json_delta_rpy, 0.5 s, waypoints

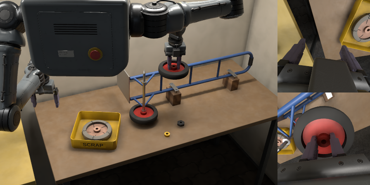R 403 -361 312, 0 0 -100, 10 -99 0, 33. L 217 236 216, 0 0 -100, 0 -100 0, 94. Base. Camera -1124 -209 1242, 81 1 -58, 1 -100 0

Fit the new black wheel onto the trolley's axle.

{"right": {"position": {"x": -20.7, "y": 96.7, "z": 60.9}, "rotation": {"roll": 0.1, "pitch": 0.2, "yaw": 0.1}, "grip": 0.00}, "left": {"position": {"x": 0.3, "y": -0.2, "z": 0.1}}, "base": {"forward": 0.1, "left": 0.0, "turn_left": 0.0}}
